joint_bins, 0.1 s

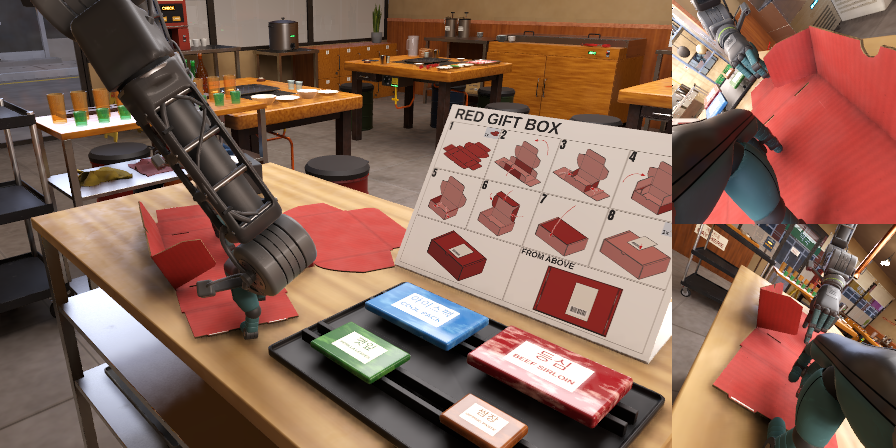R joints 6 72 -62 63 147 -71 -149, 204 -500 827, -4 25 -97, -11 96 25, 30, tips 18 16 107, 16 77 108, 6 43 75, -10 41 66. L joints 13 -1 -85 83 -1 -48 5, 204 -234 835, 19 2 -98, -17 99 -2, 66, tips 16 11 123, 15 -98 126, 6 -44 74, -10 -40 66. Torso joints 531. Base. Camera 156 -1242 1262, 23 90 -37, 97 -25 -1

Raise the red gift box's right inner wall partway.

129 126 128 124 128 121 127 69 127 129 127 128 128 128 128 128 128 128 128 128 128 128 128 128 128 128 128 168 128 128 128 127 127 128 128 128 128 128 128 128 128 128 128 128
